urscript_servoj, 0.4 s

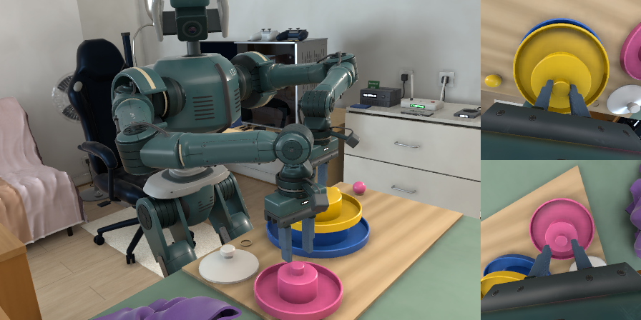R joints 82 33 -77 65 -99 94 -137, 586 -240 105, 0 2 -100, -20 -98 -2, 40. L joints 98 10 -100 82 -81 83 -108, 470 -14 123, 0 0 -100, 1 -100 0, 32. Torso joints 422. Base. Camera 1022 -797 526, -68 66 -32, 71 71 -5
servoj([1.4248, 0.5759, -1.3419, 1.1407, -1.7328, 1.6415, -2.3911]) # right
rq_move(163) # right
servoj([1.7110, 0.1693, -1.7447, 1.4388, -1.4124, 1.4456, -1.8842]) # left
rq_move(181) # left
set_torso([0.422])
set_base([0.000, 0.000, 0.0000])

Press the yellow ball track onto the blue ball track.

servoj([1.4245, 0.5700, -1.3427, 1.1270, -1.7327, 1.6402, -2.3986]) # right
servoj([1.6780, 0.1620, -1.7637, 1.4292, -1.4373, 1.4179, -1.8853]) # left
rq_move(255) # left
